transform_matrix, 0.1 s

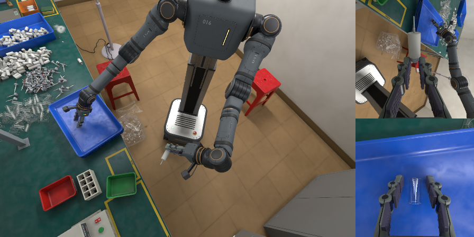R 521 -664 77, 42 -41 -81, -70 -71 0, 44. L 621 -62 353, -17 -76 -63, -16 -61 78, 14. Camera 826 -48 1038, -46 -2 -89, -23 97 9
right matrix: 0.573 -0.704 0.420 0.521 -0.572 -0.710 -0.410 -0.664 0.587 -0.005 -0.810 0.077; gripper: 0.044
left matrix: 0.972 -0.160 -0.170 0.621 -0.233 -0.609 -0.758 -0.062 0.018 0.777 -0.629 0.353; gripper: 0.014

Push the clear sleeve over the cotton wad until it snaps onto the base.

right matrix: 0.573 -0.704 0.419 0.521 -0.572 -0.710 -0.411 -0.664 0.587 -0.004 -0.810 0.075
left matrix: 0.972 -0.161 -0.170 0.620 -0.233 -0.608 -0.759 -0.062 0.018 0.777 -0.629 0.353; gripper: 0.008
